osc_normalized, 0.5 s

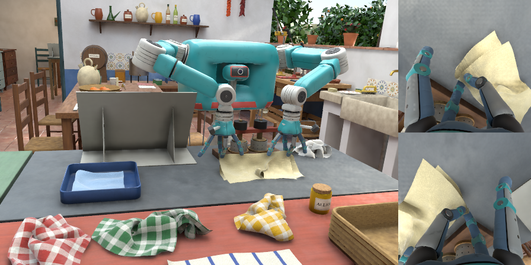R 427 -182 61, 0 0 -100, -100 8 1, 0, tips 0 -7 125, 80 0 120, 0 6 126, -75 0 122. L 461 68 62, 0 1 -100, 100 -3 0, 0, tips 0 7 125, 75 0 122, 0 -5 127, -75 0 122. Base. Camera 1489 -644 452, -91 32 -26, 32 95 4

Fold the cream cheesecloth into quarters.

[0.093, -0.023, 0.151, 0.000, 0.000, 0.000, 1.00, 0.000, 0.000, 0.000, 0.000, 0.000, 0.000, 0.000, 0.000, 0.000, 0.000, 0.000, 0.000, 0.086, -0.014, 0.145, -0.003, -0.034, -0.023, 1.00, 0.000, 0.000, 0.000, 0.000, 0.000, 0.000, 0.000, 0.000, 0.000, 0.000, 0.000, 0.000, 0.000, 0.000, 0.000]
